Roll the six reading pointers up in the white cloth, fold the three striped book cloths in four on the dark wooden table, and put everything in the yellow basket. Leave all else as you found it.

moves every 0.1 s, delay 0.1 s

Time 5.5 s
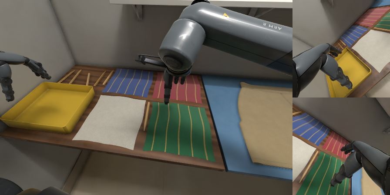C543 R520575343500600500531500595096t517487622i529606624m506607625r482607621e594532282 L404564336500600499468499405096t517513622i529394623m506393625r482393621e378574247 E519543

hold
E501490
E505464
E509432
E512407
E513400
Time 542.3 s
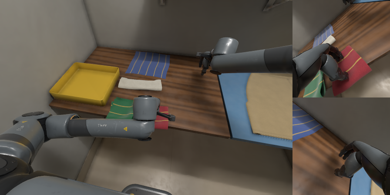C550 R576615398501600505519495598045t517516624i526577625m506577624r487540567e592529292 L506633335500600498481498402050t517487623i527420625m506420625r487460567e412594298 E511550

L492503500m500498500
L495504500
hold
L497503500i500501500m500499501
hold
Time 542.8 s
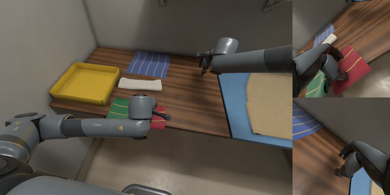C550 R576615398501600505519495598045t517516624i526577625m506577624r487540567e592529292 L503633336500600497481497402050t517487623i527419625m506420624r487460567e409593297 E511550

L498503501
hold
L497503501
L494503501
L493503501
L494502501
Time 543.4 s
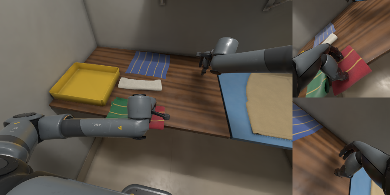C550 R575615398501600505519495598045t517516624i526577625m506577624r487540567e592529292 L502633336500600497481497402050t517487623i527420625m506420624r487460567e408592297 E511550

L496503501m500498501
hold
hold
L498500500
L498498500
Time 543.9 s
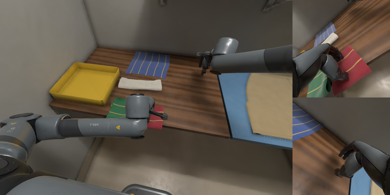C550 R575615398501600505519495598045t517516624i526577625m506577624r487540567e592529292 L501633336500600497481497402050t517487623i527420625m506420624r487460567e407592296 E511550

L499494501
L500490501m500499501
L500488500m500501500
L500487501t500497500i500503500m500504499
L499487503501500500500t500495500i500505500m500507499
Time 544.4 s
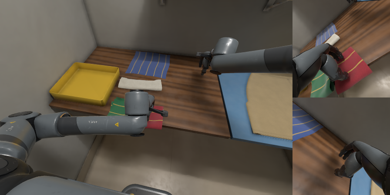C550 R576615398501600505519495598045t517516624i526577625m506577624r487540567e592529292 L501628336499600496482496402050t517487623i527420625m506419626r487460567e407591297 E511550

L498488506
L496488511501500500500t500496500i500505500m500505500
L494487516502500500500t500496500i500505500m500505500
L492487523502500499500i500505500m500505500
L490488527502500499500t500496500i500505500m500505500e493487504
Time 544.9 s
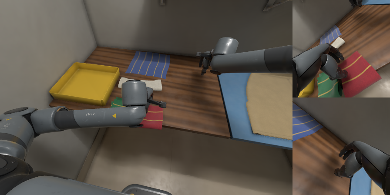C550 R576615398501600505519495598045t517516624i526577625m506577624r487540567e592529292 L499621342500600499482499402036t517480624i526428625m506428625r487460567e406588298 E511550

L489490529503500500500t500496500i500505500m500505500e493487504
L489493529503500500500t500496500i500505500m500505500e494490502
L490495528502500499500t500496500i500505500m500505500
L490497526502500499500t500496500i500505500m500505500
L491499525503500500500t500495500i500505500m500505500
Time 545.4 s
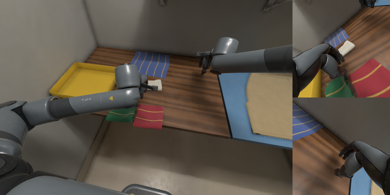C550 R576615398501600505519495598045t517516624i526577625m506577624r487540567e592529292 L493617358501600503482503402023t517475624i525435625m506435625r487460567e403582300 E511550

Rt500504500i500497500m500497500 L491499525503500499500t500495500i500505500m500505500
R498500501t500506500i500495500m500495500 L491499526503500499500t500495500i500505500m500505500
R495500502501500500500 L490500526t500495500i500505500m500505500
R491500503t500505500i500495500m500495500 L490500526503500500500t500495500i499505500m500506500
R488500504501500499500t500504500i500495500m500495500 L490499526503500499500t500495500i499505500m500506500
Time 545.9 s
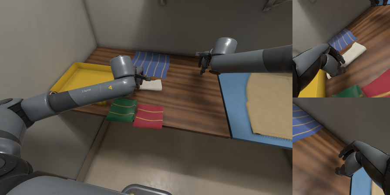C550 R574615399501600506519494598035t517521624i526573625m506573624r487540567e592529292 L487617372501600507482507402009t517468624i524443625m506443625r487460567e403580301 E511550

R484500506502500499500t500504500m500495500 L491499526503499499500t500495500i500505500m500505500e500495503
R481500508503500500500t500504500i500495500m500495500 L491500526503499499500t500495500
R478500509503500500500t500504500i500496500m500495500 L491500526503500500500t500495500
R476501509503500499500t500504500i500495500m500495500 L491499527503500500500t500495500
R476502509503500499500t500504500i500495500m500495500e485504508 L492499527503500499500t500496499i500503499m500503499
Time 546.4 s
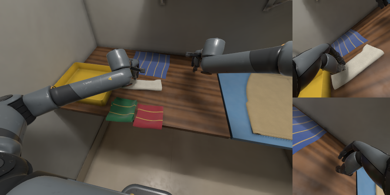C550 R564615403502599510519490598022t517527624i525566625m506565624r487540567e588531295 L482617387502599512482512402000t517461624i524448625m506448625r487460567e403579302 E511550

R475502509503500500500t500504500i500495500m500495500 L492501526503500499500t501489496i499507497m500506497r500500497
R475501509503500500500t500505500i500495500m500495500 L492500525503500499500t501491497i500506498m500504498
R476502508503500499500t500505500i500495500m500495500 L493500525503500499500t501497499i500502499m500501499r500500497
R477502509503500499500t500505500i500495500m500495500 L494500526503500500500r500500497
R476502509503499499500t500505500i500495500m500495500 L494501526503500500500r500500497
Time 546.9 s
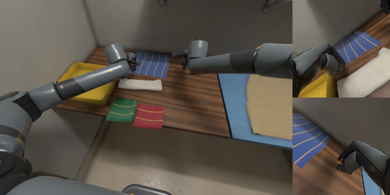C550 R551617408503599515519484597008t517533624i525558625m506558625r487540567e580535299 L478617401503599516482517403000t517459623i524448625m506450624r487460563e407578305 E511550

R476503508503500499500t500505500i500495500m500495500 L494502527503500499500r500499498
R475504508503500500500t500505500i500495500m500496500e481508506 L494505528
R474505509503500500500t500505500m500497500 L495508528503500499500
R474505510503500500500t500503499i500498499m500498499 L495511528
R473508509502500499500t501509497i500494498m500495498r500500498 L495512525503499500500
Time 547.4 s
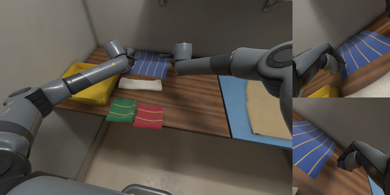C550 R537619412504598520518479596000t517540624i524553625m506552625r487540567e570541303 L474620416504598520482521404000t517459623i524448625m506450624r487459561e413578310 E511550

R474509509502500499500t502516494i499491496m500493496r500500497 L497512521503499500500
R476511507503500499500t501509497i500495498m500496498r500500497 L498512516503500499500
R480512506503500500500t501503499i500498499m500499500r500500497 L498512511
R485513505502500500500m500500501r500500497 L498512507
R489513504502500500500t500502499 L499511505501500500500
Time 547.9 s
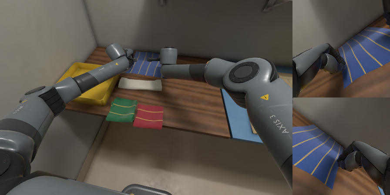C550 R524624417505597524518475595000t517541623i524552625m506550624r487540563e558551305 L473626426504597524482524405000t517459623i524448625m506450624r487459561e421580313 E511550

R493514503m500499499r500501498 L500511503
R496514501t500503499m500499499r500501499 L500510501e503501501
R497511500r500501500 L500508501
R498507501 L499505501
L501503500
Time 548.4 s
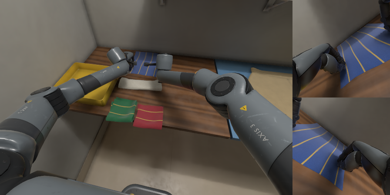C550 R521631418505597525518474595000t516541623i524552624m506550624r487541561e550561303 L472632427504597524482525405000t517459623i524448625m506450624r487459561e424581313 E511550

Rt501504499
hold
hold
R500500500
R500501500 L499501500
R500502499 L499502500
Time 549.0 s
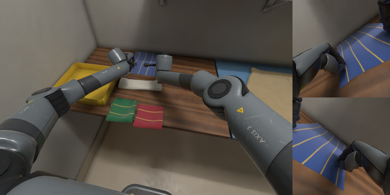C550 R521632418505597526518474595000t517541623i524552624m506550624r487541561e549562303 L473632427504597525482525405000t517459623i524448625m506450624r487459561e424582313 E511550

R500502499t500503499 L500502499
R500502500 L500502499t501494498i499506499m500504499
R500502500 L500503500t502487495i499510497m500507497
R500502500 Lt502482492i499513495m500510495r500500498
R500503500t501506498i500495499m500497499 Lr500500497
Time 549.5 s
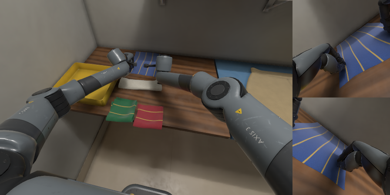C550 R521633418505597526518474595000t516541623i524552624m506550624r487541561e549563303 L472633427505597525482525405000t517459623i524450625m506452624r487459561e424582313 E511550

R500504500t502513495i499492497m500494497 Lt503482493
Rt503519493i499489496m500491496r500500498 Li499510496r500499498
Rm500492496 Lr500499498
Rm500493496r500501497
Ri499489496 Lr500499499
Rm500492496r500501498
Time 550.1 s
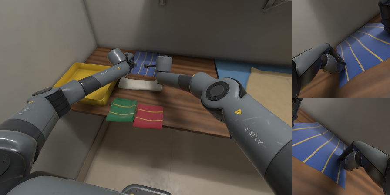C550 R521633418504597526518474595000t517543623i524552625m506548624r487542558e548564303 L472633427505597525482525405000t516459623i524451624m506453623r486458557e424582313 E511550

hold
Ri499488495
R501503501 L501503500
R503503500 L502504500
R505503500 L504504500t503481493
R507503500 L507504499
R508503499 L509504499m500508496
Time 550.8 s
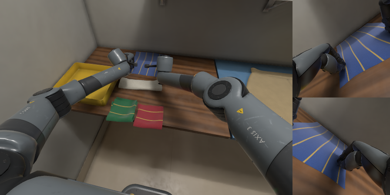C550 R522633418505596526518474595000t517543623i524551625m506548624r486543557e550563303 L473633427504597525482525405000t516459623i524451624m506453623r486457556e425582313 E511550

R510503498 L511504498
R513503498 L514504498
R515503498 L515504497t504481492i499511495
R516503498 L516503497
R516503497 L517503497m500509495
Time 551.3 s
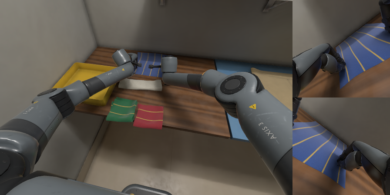C550 R528633417505596526518474595000t517543623i524552625m506548624r486543557e556560304 L479633426504597525482525405000t516458623i524450625m506453624r486457556e427583314 E511550

R517503497 L518503497i499512495
R519503496 L519503496
R522503496 L522503496
R523503496 L523503496
R523503496 L523503495
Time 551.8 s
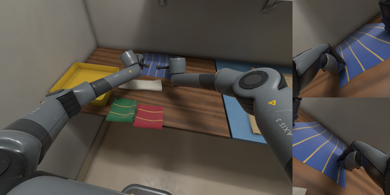C550 R538633415505596526518474595000t517543623i524552625m506548624r486543557e566557304 L489633424504597525482525405000t516457623i524449625m506453624r486457556e432585314 E511550

R523503495 L523503495
R523503495 L523504496
R523503496 L523504496
R524503496 L524504495
R524503496 L524504495
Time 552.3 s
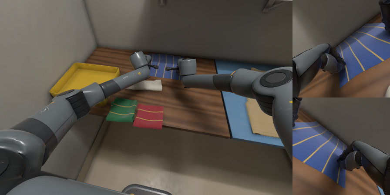C550 R549633413505596526518474595000t517543623i524552625m506548624r486543557e576555302 L501633422504597525482525405000t516457623i524449625m506453624r486457556e439586315 E511550

R523503495 L523504495
R523503495 L523504495
R523503495 L523504495499500500500
R524503496 L523504495
R523504496 L524504495
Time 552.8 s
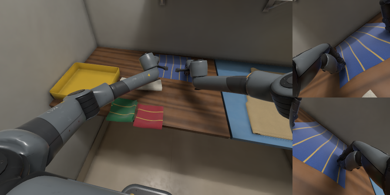C550 R561633410504596526518474595000t517543623i524552625m506548624r486543557e584554299 L512633420504597525482525405000t516457623i524449625m506453624r486457556e447586315 E511550

R524504495 L524504495
R524503494 L524504494
R524503494 L524504494
R524504494 L524504493
R524504494 L524504493
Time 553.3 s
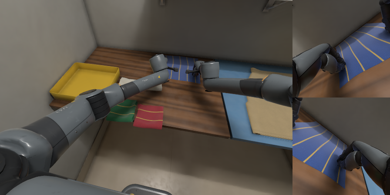C550 R573633407504596526518474595000t517543623i524552625m506548624r486543557e592553295 L524633417504597525482525405000t516457623i524449625m506453624r486457556e456586315 E511550

R524503493 L524503492
R523504492 L524504491
R521504491 L521504490
R518503489 L517503490
R515504486 L514503487
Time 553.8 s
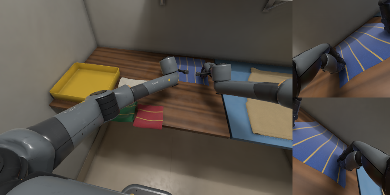C550 R584633403504596526518474595000t517544623i524552625m506548624r486543557e599553290 L535633413504597525482525405000t516457623i524449625m506453624r486457556e465585314 E511550

R513504483 L513503482
R511504478499500499500m500492495 L510503478
R508504476t502517493 L507503477
R504504476 L504502477
R501504477 L501503478
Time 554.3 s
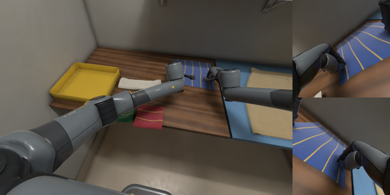C550 R589633393505596526518474595000t516544623i524552625m506548624r486543557e608551282 L541633402505597525482526405000t516457623i524449625m506453624r486457556e463589311 E511550

R499504478 L498503479
R498504478 L497503479
R498504478 L497503479
R498504479 L497503480
R497504481 L497503481
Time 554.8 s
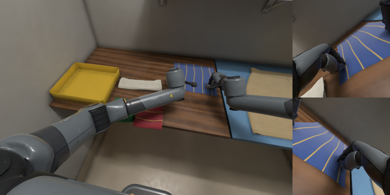C550 R588633381505596526518474595000t516544623i524552625m506548624r486543557e614550274 L540633391505597525482526405000t516457623i524449625m506453624r486457556e456595308 E511550

R497504482 L497503483
R498504483 L497503485
R498504484 L498503486
R498503486 L498503487
R498503488 L498503488
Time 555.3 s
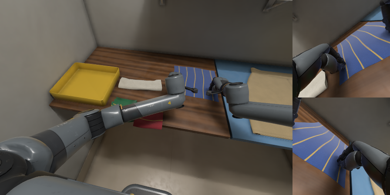C550 R587633373505596526518474595000t516544623i524552625m506548624r486543557e618549268 L539633382505597525482526405000t516457623i524449625m506453624r486457556e452599305 E511550

R499504490 L498503490
R499504491 L498503492
R499503492 L498503494
R499503494 L499504495
hold
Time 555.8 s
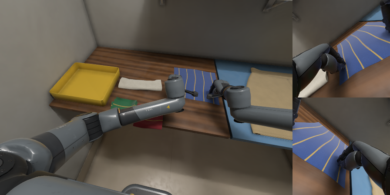C550 R586633368505596526518474595000t516545623i524552625m506548624r486543557e620548265 L538633378505597525482526405000t516457623i524449625m506453624r486457556e449601303 E511550

hold
L500503499
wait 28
R500504499
R500503497 L499503498
R499503495t503516493 L499503495
R499503492 L498503492
R498503489 L498503489
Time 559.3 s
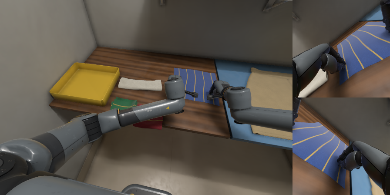C550 R586633367505597526518474595000t516545623i524552625m506548624r486543557e620548264 L537633376505597525482525405000t516456623i524449625m506453624r486457556e449602303 E511550

R497503485 L497503485
R497503482 L496503482
R496503480 L496503479
R496503479 L495503478
R495503478 L495503477
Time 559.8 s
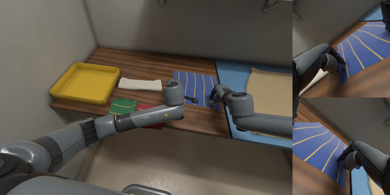C550 R584633359505596526518474595000t516545622i524552625m506548624r486543557e623547259 L536634368505597525482526405000t516456623i524449625m506453624r486457556e445605299 E511550

R495503477 L495503477499499501500
R496503477 L495503477
R496503477 L496503476
R496503477 L496503476
R495503477 L495503477
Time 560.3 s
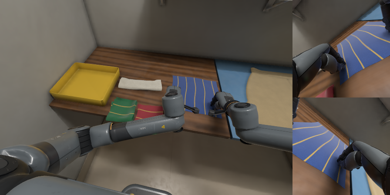C550 R582633347505596526518474595000t516545622i524552625m506548624r486543557e625547252 L534634356505597525482525405000t516456622i524449625m506453624r486457556e442609294 E511550

R495503477 L495503477
R496503477 L495503477
R496503477 L495503477
R495503477 L495503477
R496503477 L495503476
